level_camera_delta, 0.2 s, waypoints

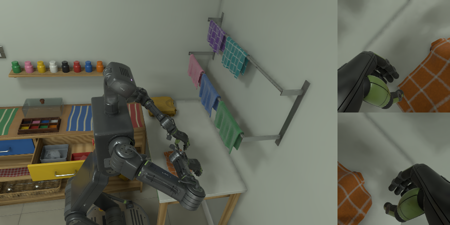R 242 1126 929, 10 99 4, 91 -11 39, 24, tips 15 27 124, 21 67 125, 4 66 125, -13 67 122, -28 69 110. L 195 1156 1146, 6 100 0, -100 6 2, 24, tips 15 -28 124, 21 -66 125, 4 -66 126, -13 -66 122, -27 -69 109. Base. Camera 1383, 6 60 79, 100 -10 0

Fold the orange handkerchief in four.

R500500500500500500501t500500500i500500500m500500500r500500500l500500500 L502518499500499502498t500499500i500500500m500500500r500500500l500501500 B500500500
